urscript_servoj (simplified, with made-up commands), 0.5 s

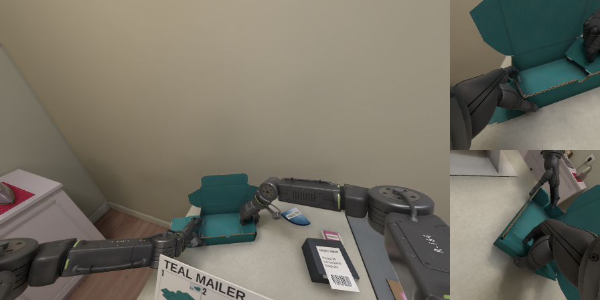R joints 75 45 -101 94 96 -49 -45, 478 -146 852, -1 -20 -98, 4 98 -20, 19, tips 13 18 104, 13 61 105, 6 37 59, -8 34 53, -17 33 48. L joints 65 44 -107 115 11 -46 121, 445 51 833, -3 -50 -87, -100 -5 6, 81, tips 17 -20 107, 22 -112 88, 3 -116 88, -11 -111 88, -26 -105 70. Torso joints 759. Base. Camera 141 -9 1449, 83 -8 -55, -10 -100 0
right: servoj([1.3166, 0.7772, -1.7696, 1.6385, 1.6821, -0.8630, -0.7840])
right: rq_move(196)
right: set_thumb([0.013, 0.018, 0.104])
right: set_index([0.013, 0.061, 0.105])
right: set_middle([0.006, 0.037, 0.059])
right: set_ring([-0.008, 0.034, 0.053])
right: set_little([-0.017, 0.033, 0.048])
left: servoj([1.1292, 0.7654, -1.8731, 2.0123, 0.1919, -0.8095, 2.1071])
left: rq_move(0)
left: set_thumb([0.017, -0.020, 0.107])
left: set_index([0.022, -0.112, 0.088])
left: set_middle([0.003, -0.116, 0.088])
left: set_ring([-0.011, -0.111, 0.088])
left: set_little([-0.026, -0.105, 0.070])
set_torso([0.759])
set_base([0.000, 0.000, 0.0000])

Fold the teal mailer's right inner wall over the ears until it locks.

right: servoj([1.1931, 0.8662, -1.6384, 1.6110, 1.9385, -0.7903, -1.0882])
right: rq_move(197)
right: set_index([0.013, 0.060, 0.105])
right: set_little([-0.017, 0.034, 0.048])
left: servoj([1.1289, 0.7660, -1.8733, 2.0108, 0.1941, -0.8055, 2.1074])
left: rq_move(47)
left: set_thumb([0.017, -0.024, 0.107])
left: set_index([0.020, -0.113, 0.088])
left: set_middle([0.004, -0.113, 0.090])
left: set_little([-0.026, -0.105, 0.069])
set_base([0.000, 0.000, -0.0001])
